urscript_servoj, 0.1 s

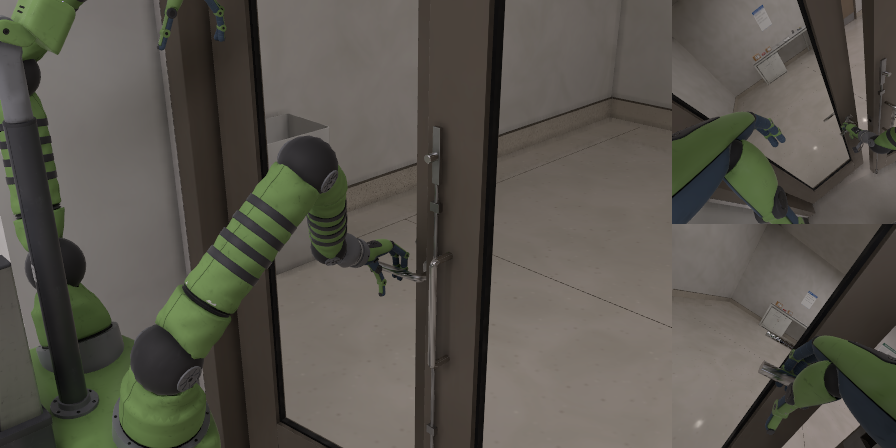R joints -10 40 7 115 -142 43 136, 713 -87 996, 41 0 -91, 91 0 41, 40, tips 15 11 147, 23 67 143, 5 66 142. L joints -27 0 21 64 -40 99 29, 404 177 1574, 0 0 -100, -100 0 0, 118, tips 15 27 141, 23 -110 144, 6 -110 144. Torso joints 515. Camera -440 -1309 1891, 58 71 -40, 77 -64 -3
servoj([-0.1690, 0.6903, 0.1243, 2.0080, -2.4862, 0.7577, 2.3750]) # right
rq_move(169) # right
set_thumb([0.015, 0.011, 0.147]) # right
set_index([0.023, 0.067, 0.143]) # right
set_middle([0.005, 0.066, 0.142]) # right
servoj([-0.4768, -0.0042, 0.3674, 1.1132, -0.6922, 1.7311, 0.5038]) # left
rq_move(0) # left
set_thumb([0.015, 0.027, 0.141]) # left
set_index([0.023, -0.110, 0.144]) # left
set_middle([0.006, -0.110, 0.144]) # left
set_torso([0.515])

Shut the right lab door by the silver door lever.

servoj([-0.1857, 0.6353, 0.1410, 2.1516, -2.4919, 0.8401, 2.4290]) # right
set_middle([0.005, 0.065, 0.142]) # right
servoj([-0.4761, -0.0032, 0.3667, 1.1128, -0.6923, 1.7302, 0.5031]) # left
